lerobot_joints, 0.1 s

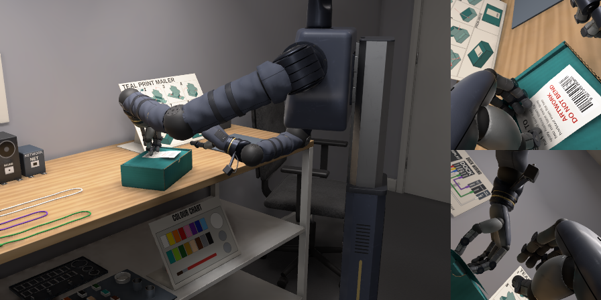R joints 12 19 -71 108 -89 -78 66, 461 -47 992, 90 -35 -28, 38 27 88, 18, tips 15 31 124, 21 63 126, 5 63 125, -12 63 122, -28 66 109. L joints 63 10 -60 60 84 -71 -54, 593 -29 947, 0 -1 -100, 2 100 -1, 29, tips 18 -27 123, 20 -71 125, 4 -70 124, -13 -73 122, -27 -75 109. Torso joints 766. Base. Camera -120 1450 1418, 28 -92 -28, -96 -29 -1
{"right_j1.pos": 12.3, "right_j2.pos": 19.3, "right_j3.pos": -70.8, "right_j4.pos": 108.4, "right_j5.pos": -89.5, "right_j6.pos": -78.3, "right_j7.pos": 66.3, "right_grip.pos": 18, "right_thumb_x.pos": 14.7, "right_thumb_y.pos": 30.5, "right_thumb_z.pos": 124.0, "right_index_x.pos": 20.9, "right_index_y.pos": 63.0, "right_index_z.pos": 125.7, "right_middle_x.pos": 4.5, "right_middle_y.pos": 63.3, "right_middle_z.pos": 125.2, "right_ring_x.pos": -12.1, "right_ring_y.pos": 63.4, "right_ring_z.pos": 121.9, "right_little_x.pos": -27.8, "right_little_y.pos": 66.0, "right_little_z.pos": 109.4, "left_j1.pos": 62.5, "left_j2.pos": 10.2, "left_j3.pos": -60.4, "left_j4.pos": 59.6, "left_j5.pos": 84.5, "left_j6.pos": -71.4, "left_j7.pos": -54.4, "left_grip.pos": 30, "left_thumb_x.pos": 18.0, "left_thumb_y.pos": -26.5, "left_thumb_z.pos": 123.0, "left_index_x.pos": 20.4, "left_index_y.pos": -71.0, "left_index_z.pos": 124.7, "left_middle_x.pos": 4.1, "left_middle_y.pos": -69.6, "left_middle_z.pos": 124.3, "left_ring_x.pos": -12.8, "left_ring_y.pos": -72.7, "left_ring_z.pos": 122.0, "left_little_x.pos": -27.5, "left_little_y.pos": -74.9, "left_little_z.pos": 109.3, "t1.pos": 766.4, "forward.pos": 0.0, "left.pos": 0.0, "turn_left.pos": 0.0}

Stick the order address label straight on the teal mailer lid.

{"right_j1.pos": 12.8, "right_j2.pos": 21.5, "right_j3.pos": -65.4, "right_j4.pos": 116.4, "right_j5.pos": -71.2, "right_j6.pos": -73.8, "right_j7.pos": 60.8, "right_grip.pos": 18, "right_thumb_x.pos": 14.6, "right_thumb_y.pos": 30.5, "right_thumb_z.pos": 124.0, "right_index_x.pos": 20.9, "right_index_y.pos": 63.0, "right_index_z.pos": 125.7, "right_middle_x.pos": 4.5, "right_middle_y.pos": 63.3, "right_middle_z.pos": 125.2, "right_ring_x.pos": -12.1, "right_ring_y.pos": 63.6, "right_ring_z.pos": 122.0, "right_little_x.pos": -27.8, "right_little_y.pos": 66.4, "right_little_z.pos": 109.4, "left_j1.pos": 62.2, "left_j2.pos": 9.8, "left_j3.pos": -60.6, "left_j4.pos": 58.1, "left_j5.pos": 84.5, "left_j6.pos": -71.3, "left_j7.pos": -55.6, "left_grip.pos": 35, "left_thumb_x.pos": 14.8, "left_thumb_y.pos": -22.8, "left_thumb_z.pos": 123.8, "left_index_x.pos": 21.4, "left_index_y.pos": -70.7, "left_index_z.pos": 125.4, "left_middle_x.pos": 4.2, "left_middle_y.pos": -72.0, "left_middle_z.pos": 125.4, "left_ring_x.pos": -12.9, "left_ring_y.pos": -73.4, "left_ring_z.pos": 121.9, "left_little_x.pos": -27.4, "left_little_y.pos": -74.7, "left_little_z.pos": 109.3, "t1.pos": 765.9, "forward.pos": 0.0, "left.pos": 0.0, "turn_left.pos": 0.0}
